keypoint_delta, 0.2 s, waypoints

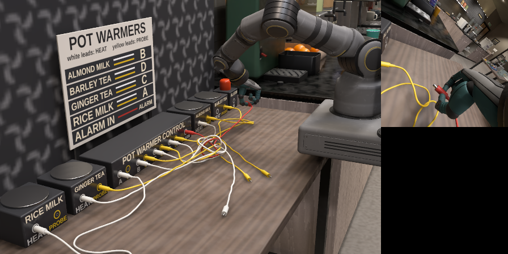R 192 465 1522, -4 99 10, 94 0 35, 1, tips 15 29 90, 16 47 92, 6 38 53. Base. Camera 1358, -1 33 94, 100 2 0

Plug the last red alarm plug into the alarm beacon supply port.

R537508548510499508503499495t502516491i503485490m500499501 B500500500
